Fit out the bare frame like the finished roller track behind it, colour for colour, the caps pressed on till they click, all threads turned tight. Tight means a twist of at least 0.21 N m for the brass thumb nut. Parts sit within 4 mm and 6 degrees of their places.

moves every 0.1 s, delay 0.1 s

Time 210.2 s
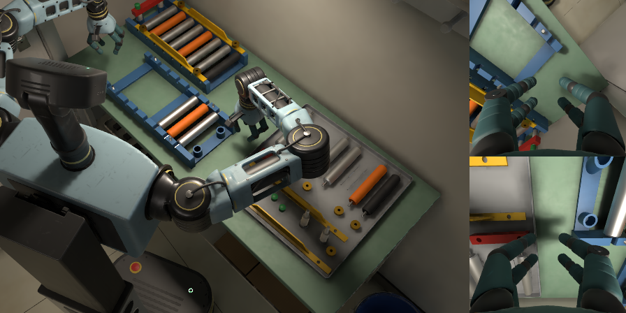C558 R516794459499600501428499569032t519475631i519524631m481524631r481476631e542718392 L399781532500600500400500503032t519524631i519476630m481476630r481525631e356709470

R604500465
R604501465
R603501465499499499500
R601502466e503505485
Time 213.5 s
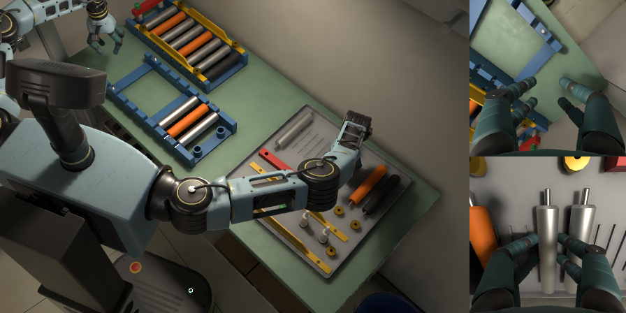C558 R582812439500600500427500569023t519481631i519520631m481520631r481481630e547728377 L399781532500600500400500503032t519524631i519476630m481476630r481525631e356709470

Rt500528486i500457472m500459474r500539476
Rt500528485i500457471m500458473r500539475
R499497499i500456470m500458472 L500501499
R499489499 L500505499
R498475500 L499510499
R496458501e504482493 L498515499500499500500
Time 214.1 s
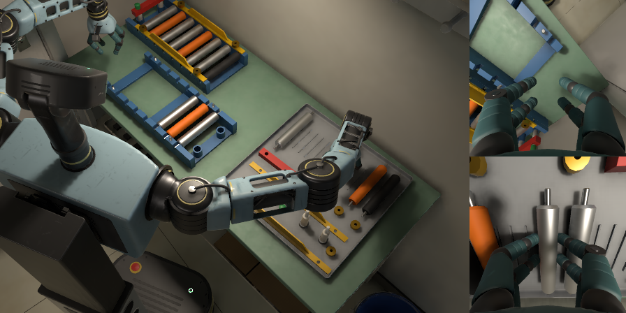C558 R582812438500600500427500569022t519482630i519520631m481520631r481481630e547727376 L400781532500600500400500503032t519524631i519476630m481476630r481525631e356710470

R484449505500499500500 L498517499
R467449512 L498516499
R446458521500498500500 L498512499
R426470530500497500500
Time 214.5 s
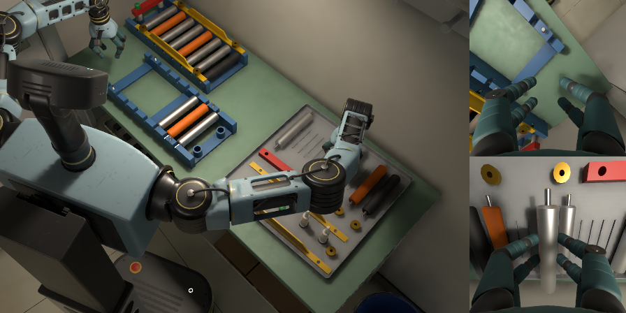C558 R579799440500600500427500568022t519482630i519520631m481520631r481481630e548722372 L400786532500600500400500502032t519524631i519476630m481476630r481525631e357712471

R412479536500496500500e496490520
R403485539500495500500e493491530
R400487540500495501500e489490540 L499500499
R399488540500495501500e484492549
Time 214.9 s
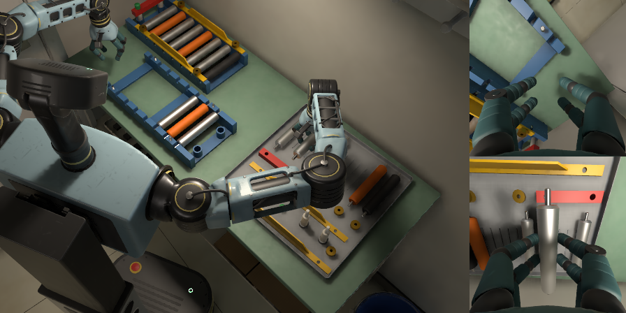C558 R554790451501600500425500566022t519482630i519520631m481520631r481481630e547718376 L399788532500600500400500502032t519524631i519476630m481476630r481525631e357713471

R399488540500496501500e478491555
R398488540500496501500
R398488540500496501500
R398488540500495501500e457496562
